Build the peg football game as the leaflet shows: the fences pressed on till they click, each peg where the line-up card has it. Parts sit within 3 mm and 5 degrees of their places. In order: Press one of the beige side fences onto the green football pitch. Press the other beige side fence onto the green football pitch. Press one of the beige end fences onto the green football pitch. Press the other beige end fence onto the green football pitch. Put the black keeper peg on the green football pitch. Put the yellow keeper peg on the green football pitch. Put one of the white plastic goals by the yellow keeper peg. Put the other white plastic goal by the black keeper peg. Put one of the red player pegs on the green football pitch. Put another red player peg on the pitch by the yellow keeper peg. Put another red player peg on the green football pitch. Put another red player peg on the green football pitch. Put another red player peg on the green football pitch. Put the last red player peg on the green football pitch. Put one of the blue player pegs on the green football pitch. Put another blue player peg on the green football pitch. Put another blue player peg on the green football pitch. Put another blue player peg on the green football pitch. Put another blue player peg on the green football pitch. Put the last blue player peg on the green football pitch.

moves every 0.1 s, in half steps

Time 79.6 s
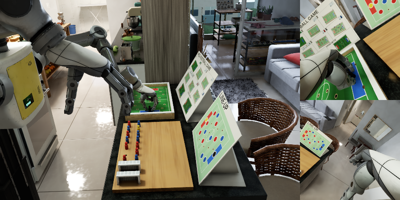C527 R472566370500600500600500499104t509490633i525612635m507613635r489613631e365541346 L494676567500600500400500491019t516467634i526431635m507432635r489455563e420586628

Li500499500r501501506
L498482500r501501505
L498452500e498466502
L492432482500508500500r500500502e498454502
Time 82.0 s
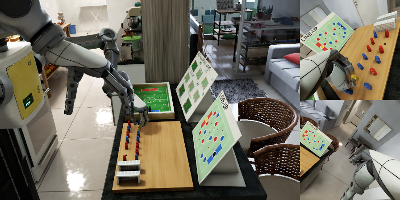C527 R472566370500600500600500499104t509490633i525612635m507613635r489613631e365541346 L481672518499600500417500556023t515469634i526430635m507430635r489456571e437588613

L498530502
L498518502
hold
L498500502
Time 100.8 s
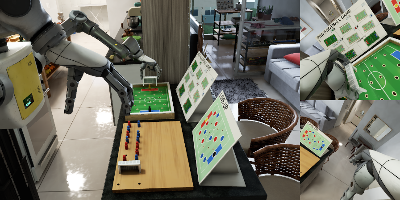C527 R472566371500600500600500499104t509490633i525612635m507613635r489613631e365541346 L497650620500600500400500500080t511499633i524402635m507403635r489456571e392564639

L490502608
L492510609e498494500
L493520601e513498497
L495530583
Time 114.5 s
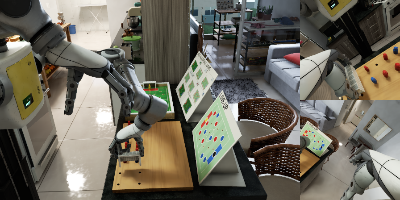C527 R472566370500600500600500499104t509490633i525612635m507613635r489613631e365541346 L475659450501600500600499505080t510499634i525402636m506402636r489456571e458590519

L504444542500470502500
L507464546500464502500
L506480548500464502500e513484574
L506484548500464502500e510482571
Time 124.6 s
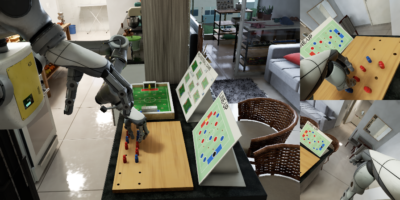C527 R472566370500600500600500499104t509490633i525612635m507613635r489613631e365541346 L480668484500600501409499542022t515468635i526430635m507430635r489456572e457591581

L501540504498500500500
L499540504
L499530504e499518496
L497518504e499510494
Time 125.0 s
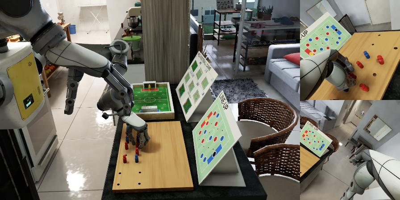C527 R472566370500600500600500499104t509490633i525612635m507613635r489613631e365541346 L481676485500600500409500542022t515468635i526430635m507430635r489456572e456597581

L498506502
L498502502
hold
hold
hold
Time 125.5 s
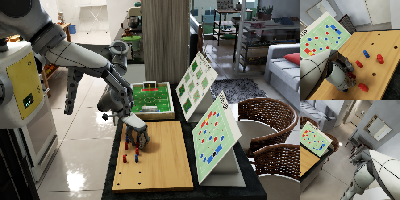C527 R472566370500600500600500499104t509490633i525612635m507613635r489613631e365541345 L481677484500600500409500542022t515468635i526430635m507430635r489456572e456598581

hold
Lt501495500i500504500m500503500
Lt501493500i500505500m500504500
Li500506500m500505500
Lt501495500i500506500m500505500
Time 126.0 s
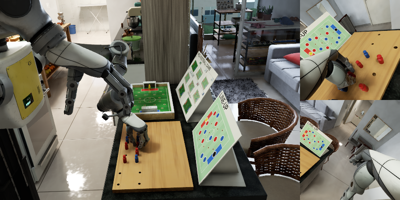C527 R472566370500600500600500499104t509490633i525612635m507613635r489613631e365541345 L481677484500600500409500542011t516462635i526435636m507434635r489456572e456598581

Lt501495500i500506500m500505500
Lt500500499i499500499m500505500
Lt500497499i499502499m500501500
Lt501492498i499505499m500501499r500500499
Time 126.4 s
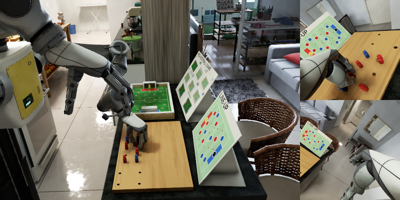C527 R472566370500600500600500499104t509490633i525612635m507613635r489613631e365541345 L481676484500600500409500542009t516463635i526437636m507439636r489456572e456598581

Lt501491498r500500497
Lt501492498
L498482502t501493498m500502499r500500497
L497452504t501493498i499505498r500500497
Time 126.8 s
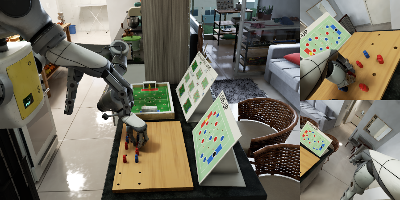C527 R472566370500600500600500499104t509490633i525612635m507613635r489613631e365541345 L481675484500600500409500542007t517461635i526437636m507438635r489456568e456597581

L501426516e500442518
L506414538t501493498r500499497e493426535
Re501492506 L511420564t501492498i499506498m500503499e478426559
L515436585t501492497r500499498e464438574
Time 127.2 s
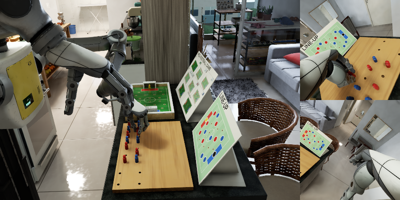C527 R472566370500600500600500499104t509490633i525612635m507613635r489613631e365541346 L483659492500600500409501541007t517461635i527438636m507438635r489455565e453583589

L518450598t501491497i498506498r500499498e454444584
L520460602t501492497m500503498
L521468605t501492498r500499498
L521472605
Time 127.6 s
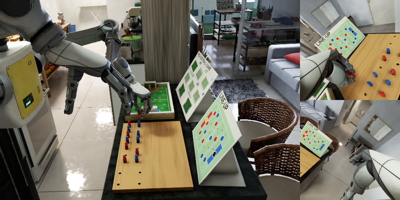C527 R472566371500600500600500499104t509490633i525612635m507613635r489613631e365541345 L487650514500600500409500542006t517461634i526438636m507438635r489454562e441573608

L521476606e436464564
L521478606e435464558
L523480607e436470550
L522484609e440474543
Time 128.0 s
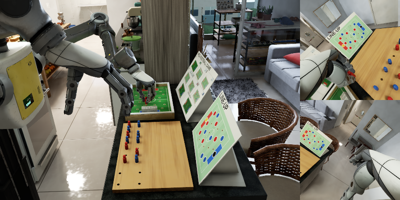C527 R472566370500600500600500499104t509490633i525612635m507613635r489613631e365541346 L492645537500600500409500542006t517461635i526438636m507438635r489454562e426566621

L520488608e443478537
L520492608e449480530
L521498606e454484525
L523500607e461486519
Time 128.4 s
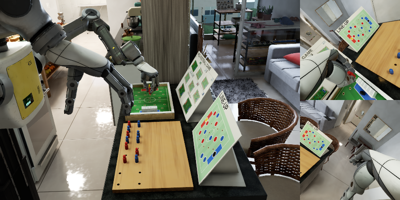C527 R472566371500600500600500499104t509490633i525612635m507613635r489613631e365541346 L497643561500600499409500542006t517461635i526438636m507438635r489454562e414561629

L523504607t500492497m500503499e469486514
L521508606t500492497
L521512606t500492498
L521514606t500492498
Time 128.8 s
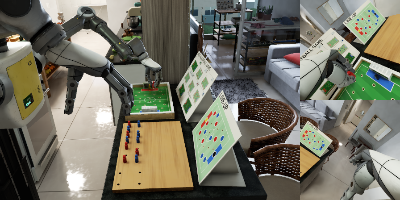C527 R472566371500600500600500499104t509490633i525612635m507613635r489613631e365541346 L502646584500600499409500542006t517461634i526438636m507438635r489454562e407559632

L521518606t500492498
L521520606t500492498
L521522605t500492498
L520526602t500491498
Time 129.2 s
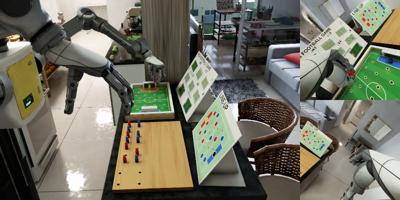C527 R472566371500600500600500499104t509490633i525612635m507613635r489613631e365541346 L507650608500600499409500542006t517461635i526438636m507438635r489454562e407561632

L518534598t500491497e523536497
L519542596t500492497e529550496
L518550581t500492497e528556494
L510558559t500492498e531552490
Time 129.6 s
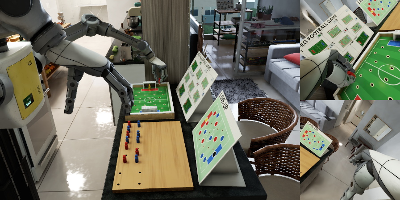C527 R472566371500600500600500499104t509490633i525612635m507613635r489613631e365541346 L512660628500600499409500542006t517461634i526438636m507438635r489454562e412571632

L505556536t500492498
L501548515t500492498
L497532504t500491497
L496512499t500492497
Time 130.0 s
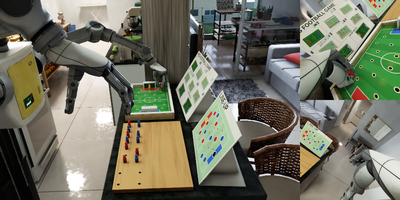C527 R472566371500600500600500499104t509490633i525612635m507613635r489613631e365541346 L513671633500600499409500542006t517461635i526438636m507438635r489454562e415579631

Lt500492498
Lt500492498
Lt500492498
Lt500492497
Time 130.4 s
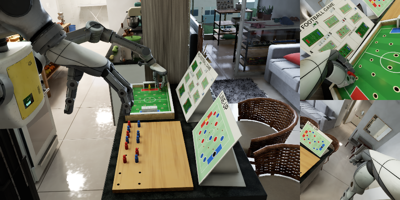C527 R472566371500600500600500499104t509490633i525612635m507613635r489613631e365541346 L513671633500600500409500542006t517461635i526438636m507438635r489454562e415579631

Lt500492497
L499496496t500492498
Lt500492498
Lt500492498
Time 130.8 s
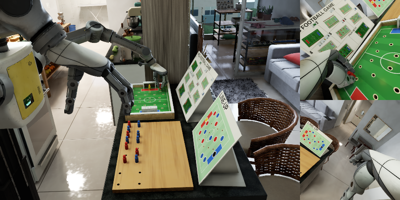C527 R472566371500600500600500499104t509490633i525612635m507613635r489613631e365541346 L513671633500600500409500542007t517461635i526438636m507438635r489454562e415579631

L498498500t500492498
Lt500492498
Lt499492497
L496502501t499492497
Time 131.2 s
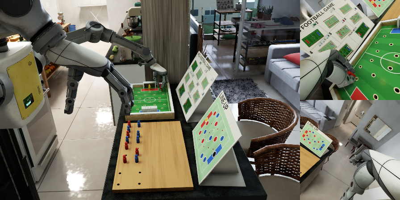C527 R472566371500600500600500499104t509490633i525612635m507613635r489613631e365541346 L513671633500600500409500542006t517461635i526438636m507438635r489454562e415579631

L496506501t499492497
L496510499t499492498
L496514499t499492498
L498518500t499492498
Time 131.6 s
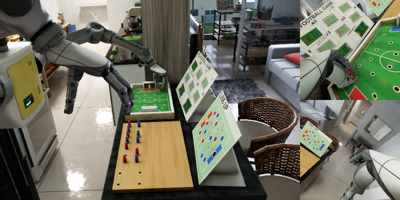C527 R472566371500600500600500499104t509490633i525612635m507613635r489613631e365541346 L513674633500600500409500542007t517461634i526438636m507438635r489454562e416581631

L498518500t499492498
L498510500t499492498
Lt499492497
Lt499491498i499505499
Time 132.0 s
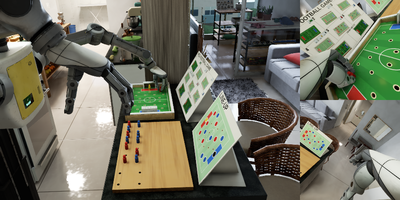C527 R472566371500600500600500499104t509490633i525612635m507613635r489613631e365541346 L513676633500600500409500541006t517461635i526438636m507439635r489454562e416583630

Lt499491498
Lt499491497
Lt499491497m500502499
Lt500496499i500502499m500501500
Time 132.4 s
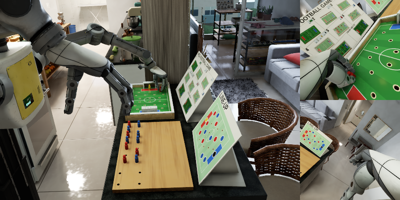C527 R472566371500600500600500499104t509490633i525612635m507613635r489613631e365541346 L513676633500600500409500542006t517461635i526438636m507439635r489454562e416583630

Lt500500501i500501500m500501500
Lt500501500i500499500m500499500
hold
L496500499t500500499i500499500m500498500
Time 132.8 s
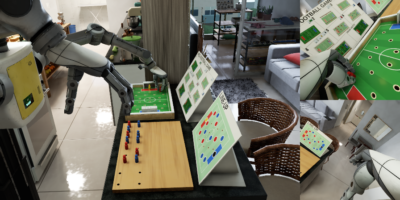C527 R472566371500600500600500499104t509490633i525612635m507613635r489613631e365541346 L513676633500600500409500542009t516463635i526437636m507438635r489454562e416583630

Lt500501500i500498500m500498500
Lt499505500i499495500m500495500
Lt499507499i499493499m500492500r500502504
Lt499504499m500494500r500502507
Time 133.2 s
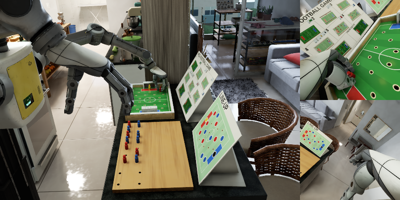C527 R472566371500600500600500499104t509490633i525612635m507613635r489613631e365541346 L513676633500600500409500542019t516467635i526432636m507432635r489455563e416583630

Li500498500m500498501r500502507
Lm500501500r500501505
Lm500501500
L498480498
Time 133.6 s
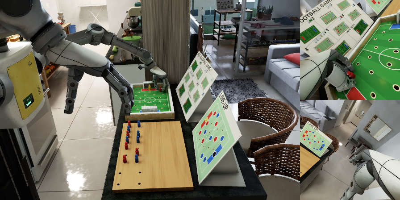C527 R472566371500600500600500499104t509490633i525612635m507613635r489613631e365541346 L513676633500600500409500542022t515469634i526430636m507430635r489457570e416583631

L498452498r500500501
L490432481500506500500e489458506
L477430454500514500500e480446506
L468442430500520500500
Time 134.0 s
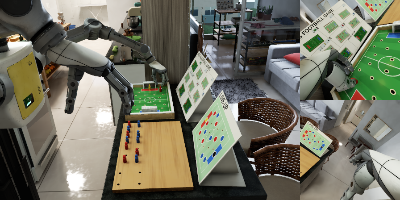C527 R472566371500600500600500499104t509490633i525612635m507613635r489613631e365541346 L511665628500600500411500546022t515469634i526430636m507430635r489457571e412573632

L461462414500526500500
L456478405500528500500
L455490401498528502500
L455496401498528502500e498490500
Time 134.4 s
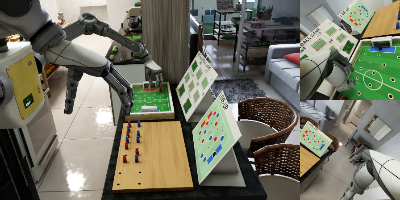C527 R472566371500600500600500499104t509490633i525612635m507613635r489613631e365541346 L502659608500600500422500563022t515469634i526430636m507430635r489457571e407567634

L455498401498530502500e505488495
L455498401498530502500
L453498400500530500500
L454498398500528500500
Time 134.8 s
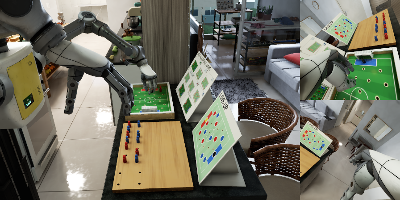C527 R472566371500600500600500499104t509490633i525612635m507613635r489613631e365541346 L493659587500600501438500578022t515469634i526430636m507430635r489457571e407565633

L455500401498528502500
L455500403498530502500e528498485
L455500403498530500500e532496482
L455500403498528500500e537500479
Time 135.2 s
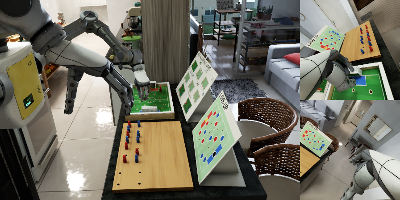C527 R472566371500600500600500499104t509490633i525612635m507613635r489613631e365541346 L484659565501600500457500590022t515469634i526430636m507430635r489457571e412564631

L455500403500528502500
L455502403500528502500
L455504403498528500500
L459508414498526500500e547512469
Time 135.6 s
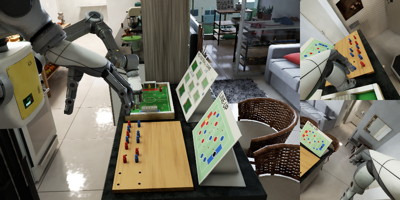C527 R472566370500600500600500499104t509490633i525612635m507613635r489613631e365541346 L475660543500600500477500597022t515469634i526430636m507430635r489457571e421565626

L464514427498522500500e548510465
L471520443498516500500
L480524461498510500500
L488520481500506500500
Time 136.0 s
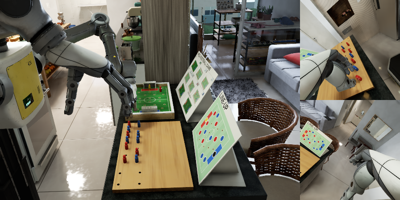C527 R472566370500600500600500499104t509490633i525612635m507613635r489613631e365541346 L469664530500600500490500599022t515469634i526430636m507430635r489457571e429568620

L493508494
hold
hold
hold
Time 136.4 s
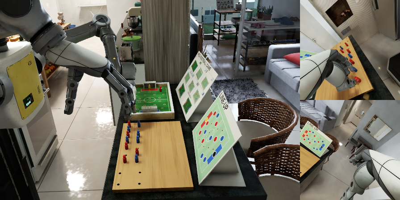C527 R472566370500600500600500499104t509490633i525612635m507613635r489613631e365541345 L468665529500600500491500600022t515469634i526430636m507430635r489457571e430569619

hold
L498500502
hold
L497500504
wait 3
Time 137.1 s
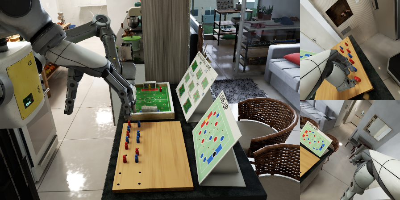C527 R472566370500600500600500499104t509490633i525612635m507613635r489613631e365541346 L468665530500600500491500600022t515469634i526430636m507430635r489457571e430569619

L498518500
L500536500
L500542500
L498540502
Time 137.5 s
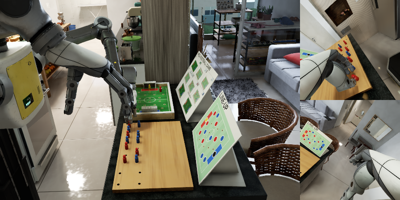C527 R472566370500600500600500499104t509490633i525612635m507613635r489613631e365541346 L469672529500600500491500600022t515469634i526430636m507430635r489457571e432573618

L496530501498500500500
L496518501
hold
L498502502
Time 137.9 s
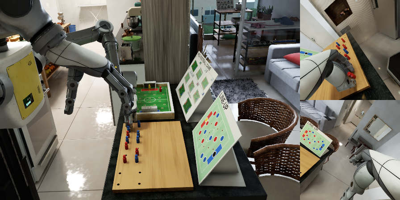C527 R472566370500600500600500499104t509490633i525612635m507613635r489613631e365541345 L469677529500600499491501600022t515469634i526430636m507430635r489457571e432577618

L498500502
hold
Lt500499500i500504499m500502500
Lt501496500i500507499m500505500
Li500506500m500505500
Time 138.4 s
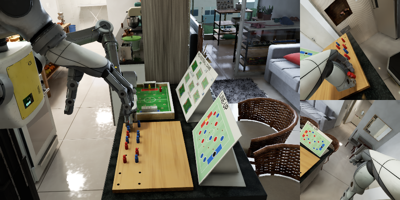C527 R472566370500600500600500499104t509490633i525612635m507613635r489613631e365541346 L469677529500600499491501600018t516467634i526434635m507433635r489457571e432577618

Lt501496500i500504500m500505500
Lt501497500i500505500m500505500
Lt501497500i500505500m500505500
Lt500501500i500505500m500505500
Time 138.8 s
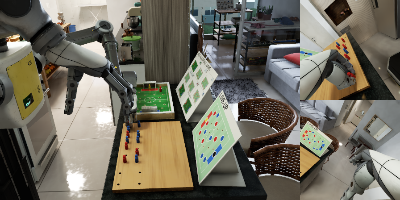C527 R472566370500600500600500499104t509490633i525612635m507613635r489613631e365541346 L469677529500600499491501600009t516464634i526440636m507438636r489457571e432577618

Lt500497499i499501499m500501499
Lt501492498i499502498m500502498r500500497
Lt501491498i499501499
L498494502t501492498i499503499r500500497
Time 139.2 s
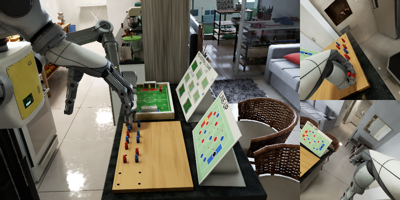C527 R472566370500600500600500499104t509490633i525612635m507613635r489613631e365541346 L469677529500600499491501600008t516463634i526440635m507439635r489457569e432577618

L498468502t500493499i499504499m499504499r500500497
L499440506500498500500t500494499r500500497e489456504
L503424527500492500500t500494498r500500497e472444515
L509424553500484500500
